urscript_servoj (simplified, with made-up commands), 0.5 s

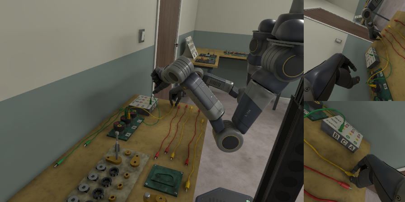R joints 62 12 -65 100 8 -67 6, 491 -225 817, 1 0 -100, 100 -1 1, 0, tips 15 35 125, 17 56 125, 7 44 69, -9 40 61, -21 40 55. L joints 16 26 -2 109 56 -94 -74, 505 142 1035, 57 -18 -80, -15 94 -32, 7, tips 15 -31 124, 16 -63 125, 6 -43 74, -10 -40 66, -22 -39 60. Torso joints 602. Base. Camera 268 914 1333, 28 -87 -40, -94 -33 6
right: servoj([1.0908, 0.2156, -1.1353, 1.7427, 0.1372, -1.1753, 0.1025])
right: rq_move(255)
right: set_thumb([0.015, 0.035, 0.125])
right: set_index([0.017, 0.056, 0.125])
right: set_middle([0.007, 0.044, 0.069])
right: set_ring([-0.009, 0.040, 0.061])
right: set_little([-0.021, 0.040, 0.055])
left: servoj([0.2850, 0.4613, -0.0292, 1.9064, 0.9819, -1.6432, -1.2962])
left: rq_move(235)
left: set_thumb([0.015, -0.031, 0.124])
left: set_index([0.016, -0.063, 0.125])
left: set_middle([0.006, -0.043, 0.074])
left: set_ring([-0.010, -0.040, 0.066])
left: set_little([-0.022, -0.039, 0.060])
set_torso([0.602])
set_base([0.000, 0.000, 0.0000])

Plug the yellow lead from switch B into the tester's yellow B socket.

right: servoj([1.0335, 0.3939, -1.0345, 1.8535, 0.4431, -1.3554, 0.1073])
right: rq_move(254)
right: set_thumb([0.016, 0.048, 0.121])
right: set_index([0.018, 0.046, 0.122])
right: set_middle([0.007, 0.044, 0.064])
right: set_ring([-0.010, 0.041, 0.057])
right: set_little([-0.021, 0.040, 0.052])
left: servoj([0.2218, 0.4929, -0.0658, 1.8965, 0.9290, -1.5922, -1.2324])
left: set_index([0.016, -0.062, 0.125])
left: set_middle([0.006, -0.044, 0.073])
set_base([0.000, 0.000, -0.0001])
